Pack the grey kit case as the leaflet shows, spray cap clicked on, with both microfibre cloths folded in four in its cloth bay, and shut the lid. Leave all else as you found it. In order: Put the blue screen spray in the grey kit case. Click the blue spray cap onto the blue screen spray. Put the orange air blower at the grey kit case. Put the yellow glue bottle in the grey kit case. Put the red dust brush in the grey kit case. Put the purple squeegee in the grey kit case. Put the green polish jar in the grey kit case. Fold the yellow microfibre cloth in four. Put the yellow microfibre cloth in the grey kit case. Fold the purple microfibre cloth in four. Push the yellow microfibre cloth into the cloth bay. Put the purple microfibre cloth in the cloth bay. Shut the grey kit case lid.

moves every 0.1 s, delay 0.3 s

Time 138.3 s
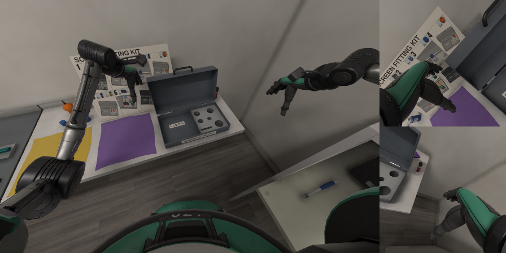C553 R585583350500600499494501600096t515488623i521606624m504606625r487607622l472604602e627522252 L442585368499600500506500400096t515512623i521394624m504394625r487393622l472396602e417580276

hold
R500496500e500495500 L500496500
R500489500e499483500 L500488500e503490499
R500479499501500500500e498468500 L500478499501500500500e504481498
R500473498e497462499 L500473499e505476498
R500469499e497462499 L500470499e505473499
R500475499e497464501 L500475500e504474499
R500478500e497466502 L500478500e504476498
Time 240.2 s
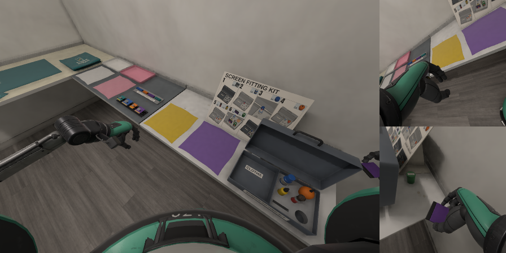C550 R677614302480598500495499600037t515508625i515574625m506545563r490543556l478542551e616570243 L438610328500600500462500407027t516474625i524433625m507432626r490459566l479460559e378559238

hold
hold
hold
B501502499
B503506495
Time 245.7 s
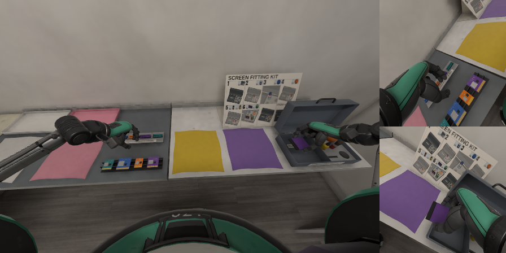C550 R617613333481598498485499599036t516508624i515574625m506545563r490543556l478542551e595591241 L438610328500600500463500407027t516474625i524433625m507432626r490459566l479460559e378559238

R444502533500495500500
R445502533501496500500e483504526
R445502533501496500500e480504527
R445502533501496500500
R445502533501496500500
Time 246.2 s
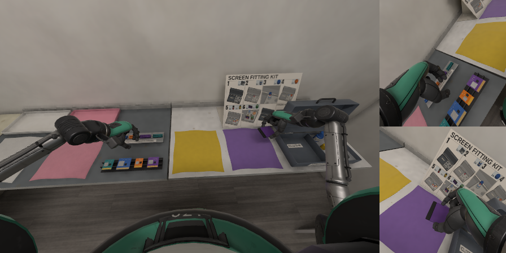C550 R588614350481598496477499597036t516508624i515574625m506545563r490543556l478542551e589594251 L438610328500600500463500407027t516474625i524433625m507432626r490459566l479460559e378559238

R445502533501496500500
R445502533500496500500
R444502533500496500500
R444502534501496500500
R445503534501495500500e480487532
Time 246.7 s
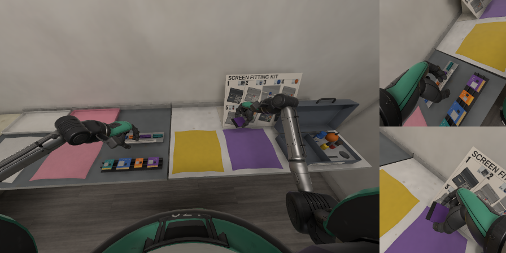C550 R560616367481598495470499595036t516508624i515574625m506545563r490543556l478542551e579594266 L438610328500600500463500407027t516474625i524433625m507432626r490459566l479460559e378559238

R447509532501496500500e485483531
R451519529501497500500e489482528
R462536522501498501500e493485521
R476550515e497489514
R488552508e495494508
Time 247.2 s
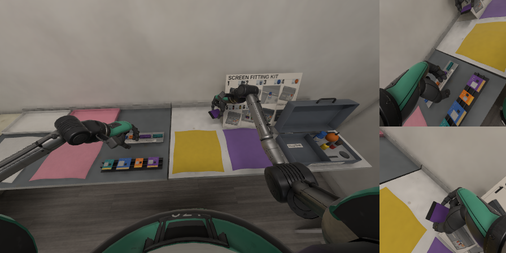C550 R532619383482598494463499593036t516508624i515574625m506545563r490543556l478542551e568588283 L438610328500600500463500407027t516474625i524433625m507432626r490459566l479460559e378559238

R495544504501500500500
R498533501
R500523500
R500511500
hold
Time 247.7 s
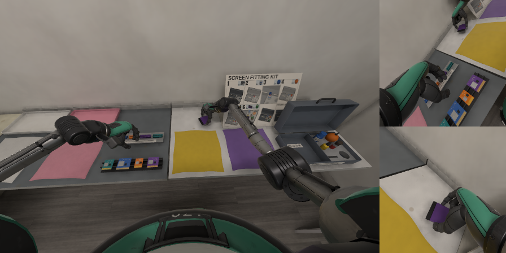C550 R522640389482598494461499592036t516508624i515574625m506545563r490543556l478542551e564582290 L438610328500600500463500407027t516474625i524433625m507432626r490459566l479460559e378559238

hold
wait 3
R500500499
hold
hold
hold
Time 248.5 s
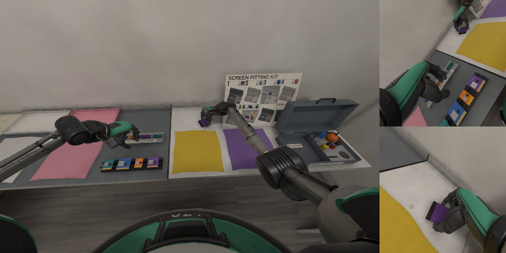C550 R522645389482598494462498592036t516508624i515574625m506545563r490543556l478542551e562582291 L438610328500600500462500407027t516474625i524433625m507432626r490459566l479460559e378559238

R500501500
R500503500t500507500i500493499
Rt500502500i500498500
Rt500499500i500501500
Ri501501500
Rt500498500i500501500
Rt500497500i500502500
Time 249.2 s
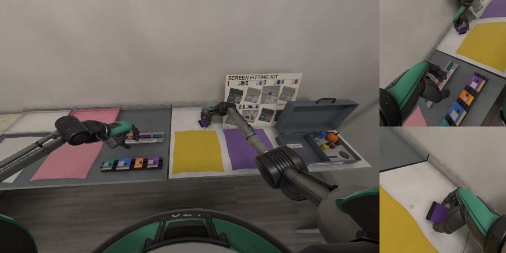C550 R522645389482598494462498592037t516508624i515575626m506545563r490543556l478542551e562582291 L438610328500600500462500407027t516474625i524433625m507432626r490459566l479460559e378559238

Rt500494500i500507500m500500502r500499501l500499501
Rt499493500i500510500m500499506r500499502l500500503
Ri500507500m500500506r500498506l500499504
Rt499495500m500500506r500499504l501498506
R501501499t499502500i500502500m500500506r500498507l501498506
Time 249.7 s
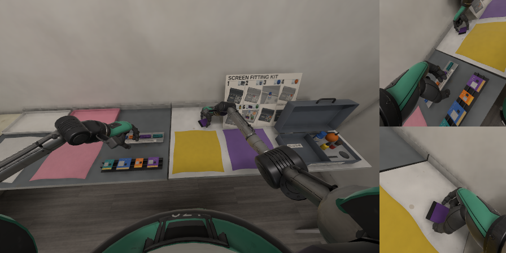C550 R522645389482598494462499592041t516506624i515579626m506545563r490543556l478542551e562582291 L438610328500600500462500407027t516474625i524433625m507432626r490459566l479460559e378559238

R500493498502500496500t499506500i500497500m500499504l501499503
R498486497505500491500t500511500i501492500m500500499r500500501l501500499
R495485496508500483500m500500497r500500497
R493491495510500476500t500498500i500505500m500500501r500500501l500500501
R492495495511500473500t500495500m500500503
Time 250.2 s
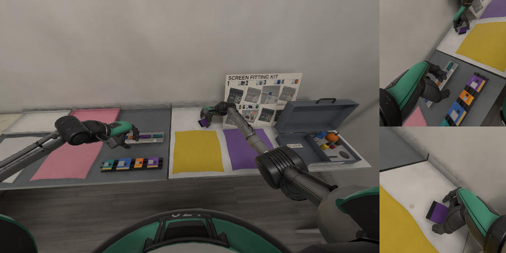C550 R522644389484599494461499592046t515504624i515586626m506544573r490540565l478539559e562582290 L438610328500600500463500407027t516474625i524433625m507432626r490459566l479460559e378559238

R492496495512500472500
R492497495512501472500
R493498495512501472500
R493498495512500473500
R494499496511500474500
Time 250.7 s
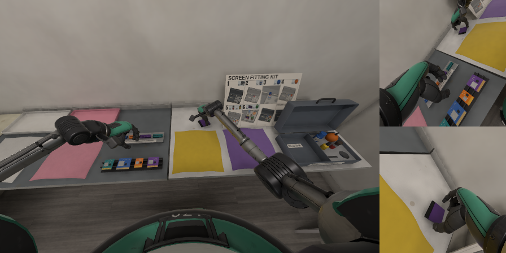C550 R521640387523597512461498592044t515507624i515587626m506544574r490540566l478539559e561586287 L438610328500600500462500407027t516474625i524433625m507432626r490459566l479460559e378559238

R495499496509500478500
R497498498507500483500
R499499499504500491500
hold
hold
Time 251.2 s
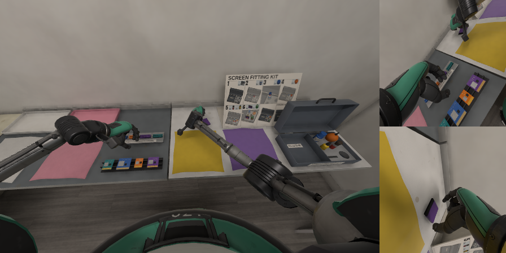C550 R519638386562574528460498592044t515506624i515587626m506544574r490540566l478539559e553587286 L438610328500600500462500407027t516474625i524433625m507432626r490459566l479460559e378559238

R500500500500500500500
hold
R499502501
R500505503500501500500
R500510503
R500515502500501499500
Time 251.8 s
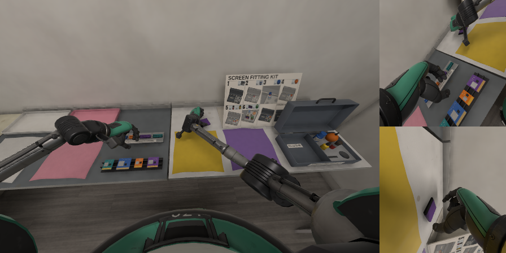C550 R519638386567567531460498592044t515506624i515587626m506544574r490540566l478539559e551586286 L438610328500600500462500407027t516474625i524433625m507432626r490459566l479460559e378559238

R500514500
R500507500
hold
R500500500
hold
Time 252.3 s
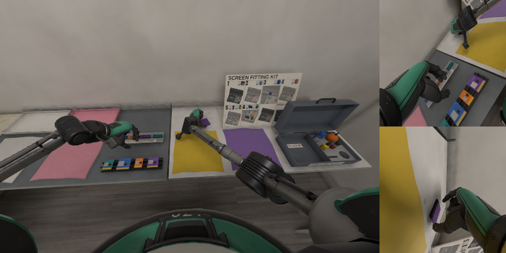C550 R519643387568567530461498592044t515506624i515587626m506544574r490540566l478539559e547585287 L438610328500600500463500407027t516474625i524433625m507432626r490459566l479460559e378559238

hold
R500502500
R500504500500499501500
R500506500
R501506500
R500506500
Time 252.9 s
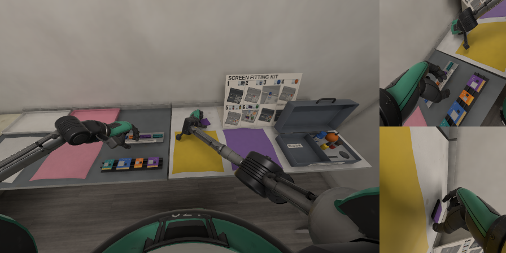C550 R519644387568567530461498592044t515506624i515587626m506544574r490540566l478539559e547585287 L438610328500600500462500407027t516474625i524433625m507432626r490459566l479460559e378559238

R500506500
R501499500
Rt504501500
Rt504501500
R500500500
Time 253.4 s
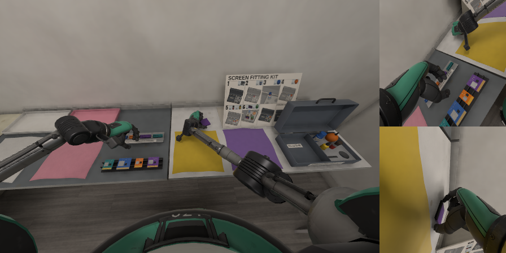C550 R519646387568567531460498592045t511506624i515587626m506544574r490540566l478539559e546585288 L438610328500600500462500407027t516474625i524433625m507432626r490459566l479460559e378559238

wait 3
R500501500
R500502500t501505501i500498500
Rt501506500i500497499
Rt502505500
Ri499495500
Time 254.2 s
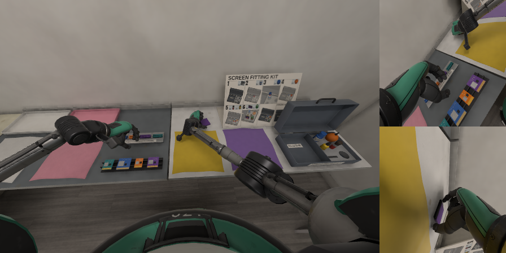C550 R519646387567567531460498592045t514506624i515587626m506544574r490540566l478539559e547585287 L438610328500600500462500407027t516474625i524433625m507432626r490459566l479460559e378559238

Rt503504500i500494500
Rt502505500i500494500
Ri500495500
Rt502501500i500499500
R501502500t503505500i501495500m500500499r500500499l500500499
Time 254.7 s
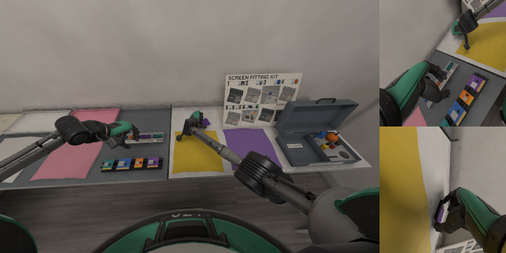C550 R519646387568567531461498592038t513509624i515581625m506544574r490540566l478539559e547585287 L438610328500600500462500407027t516474625i524433625m507432626r490459566l479460559e378559238

Rt503509500i501492499m500500497r500500497l501500497
hold
R500503500t504510500i501491499m500500497r500500497l501501497
Rm500500497r500500497
Rm500500497l500500498
R501503500m500500497r500500497l500500498
hold
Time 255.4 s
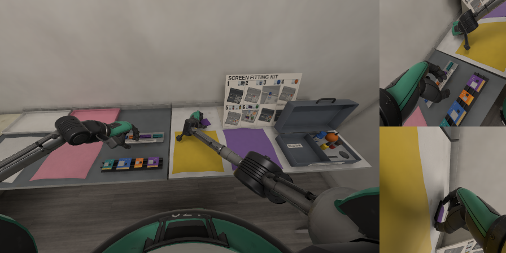C550 R519646387568567531461498592035t512511624i515577625m506544571r490540562l479540556e546585288 L438610328500600500462500407027t516474625i524433625m507432626r490459566l479460559e378559238

Rm500500497r500501497l500501498
hold
Rm500500497l500501498
R500500500m500501498r500501499
R502491500
R504478499
R507460498i500492499m500500499r499501499
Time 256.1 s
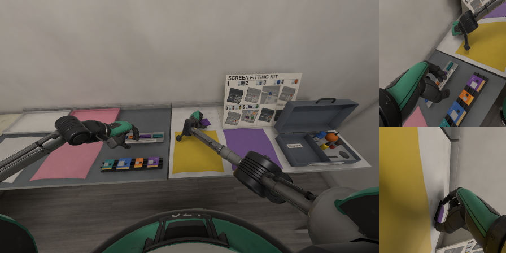C550 R519646387568567531461498592035t512511624i515577625m506544565r490541557l478541552e546585288 L438610328500600500462500407027t516474625i524433625m507432626r490459566l479460559e378559238

R509445496500501500500t500510499
R515438494501502501500
R523440491502505504500
R537454486505509508500
R550470481508513513500t498510499r500501500e539509479
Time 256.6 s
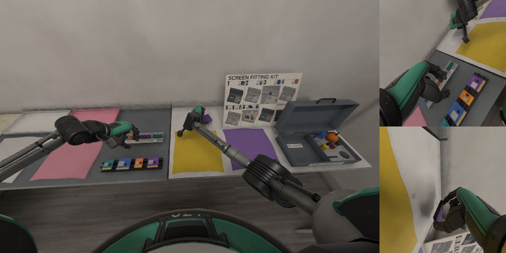C550 R521632386567567531460497592035t516511624i515577625m506545563r490542556l478542551e554587286 L438610328500600500462500407027t516474625i524433625m507432626r490459566l479460559e378559238

R560486478510516516500
R564493477510518518500
R565498476511519518500
R564499476511519518500
R564500476511518517500
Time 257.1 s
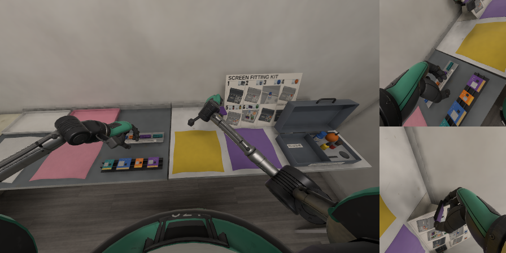C550 R540612379559575528477482596035t514512624i515578625m506545563r490543556l478542551e572591277 L438610328500600500462500407027t516474625i524433625m507432626r490459566l479460559e378559238

R565499476511518518500
R565500476511518518500e525497459
R564499476511518518500e521496461
R563499476511518517500e515496462
R563500475511518517500
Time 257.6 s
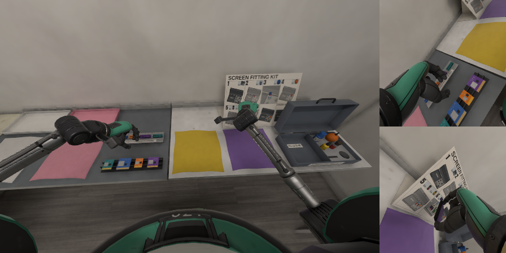C550 R572612367541587527516463592035t513512624i515578625m506545563r490543556l478542551e588593257 L438610328500600500462500407027t516474625i524433625m507432626r490459566l479460559e378559238

R563500475510518518500
R564501475510518518500
R564500475511518518500
R563500475511518517500e497498478
R563501475511518517500e498498484
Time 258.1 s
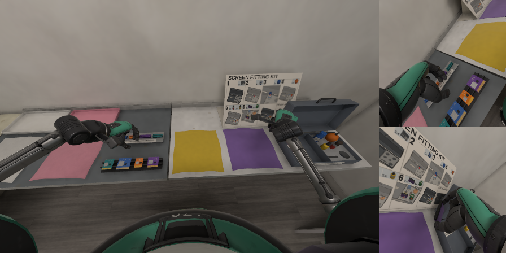C550 R603612355522591534555459573035t513512624i515578625m506545563r490543556l478542551e595591237 L438610328500600500462500407027t516474625i524433625m507432626r490459566l479460559e378559238

R563501475511518517500e498498489
R563502474511518518500e499499493
R562500475510518518500
R562501475510518518500
R562501475511517517500
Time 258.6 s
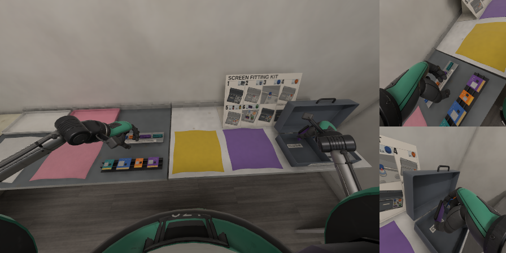C550 R635612343506588548585471543035t513512624i515578625m506545563r490543556l478542551e594590227 L438610328500600500462500407027t516474625i524433625m507432626r490459566l479460559e378559238

R558512476510516515500
R551525479508513513500e508497508
R536532485505509508500e506497507
R521532492502504503500e503499506
R508522497
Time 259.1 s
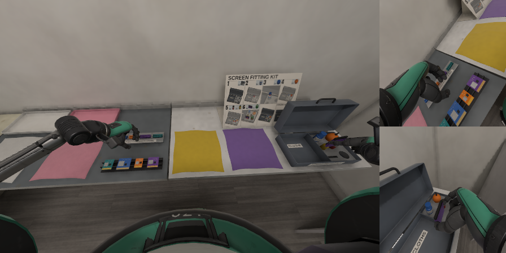C550 R666613331496578563599495512035t513512624i515578625m506545563r490543556l478542551e596589228 L438610328500600500462500407027t516474625i524433625m507432626r490459566l479460559e378559238

R502511499
Rt500509499i502491499
hold
hold
R499504498
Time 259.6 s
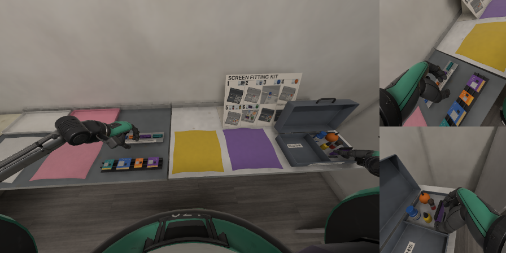C550 R677626327495574567600502504035t513512624i515578625m506545563r490543556l478542551e597589230 L438610328500600500463500407027t516474625i524433625m507432626r490459566l479460559e378559238

R498509496500499499500
R499510496
R500506498
R500502500
hold
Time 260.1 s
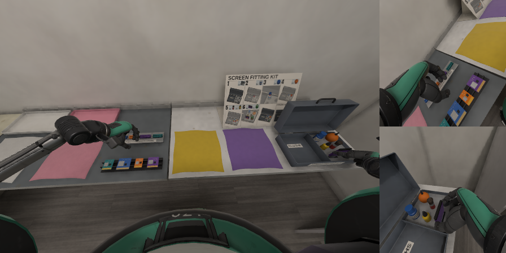C550 R676627326496574567600502504035t512512624i516578625m506545563r490543556l478542551e597589230 L438610328500600500462500407027t516474625i524433625m507432626r490459566l479460559e378559238

hold
hold
R500500500500501501500
R500500499499502502500t502509500i500491499
R500501499499503502500
hold
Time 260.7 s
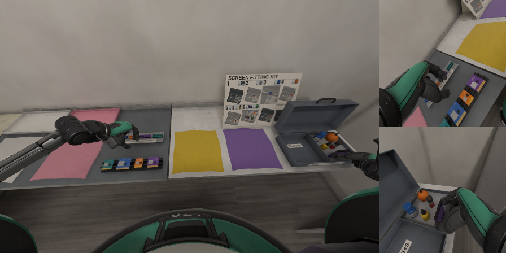C550 R676629326496574567600501505035t512512624i516578625m506545563r490543556l478542551e596589230 L438610328500600500462500407027t516474625i524433625m507432626r490459566l479460559e378559238

R500501500
R500501500
hold
R500501500
R500502500
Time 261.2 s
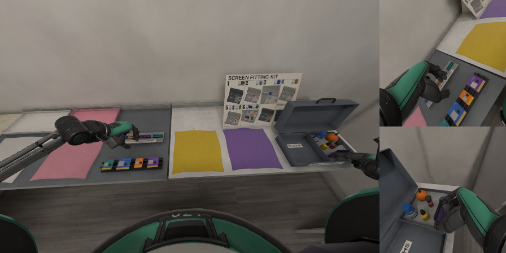C550 R676630326496575566600504502035t513511624i515578625m506545563r490543556l478542551e596590231 L438610328500600500462500407027t516474625i524433625m507432626r490459566l479460559e378559238

hold
R500500500
hold
hold
hold
hold
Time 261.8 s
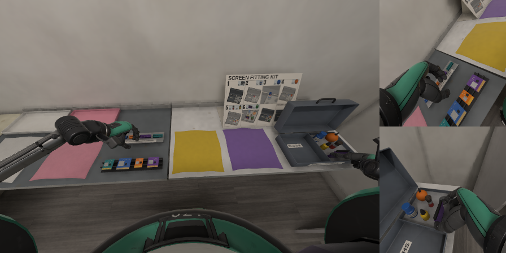C550 R677630326496575566600503502035t513511624i515578625m506545563r490543556l478542551e596590231 L438610328500600500462500407027t516474625i524433625m507432626r490459566l479460559e378559238

hold
R500499500
hold
R501499500501498500500
hold
R501499500500498500500
R500499500500499500500
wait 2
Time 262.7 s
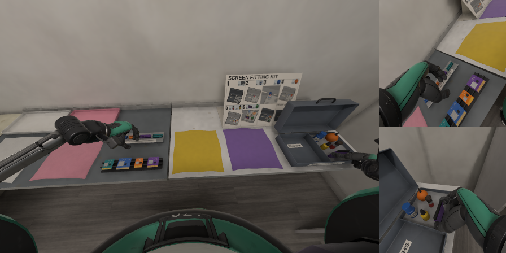C550 R677630326495574567600503504035t513511624i515578625m506545563r490543556l478542551e596589230 L438610328500600500462500407027t516474625i524433625m507432626r490459566l479460559e378559238

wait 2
R501500500
hold
R500501500
Rt500510499
R500502500
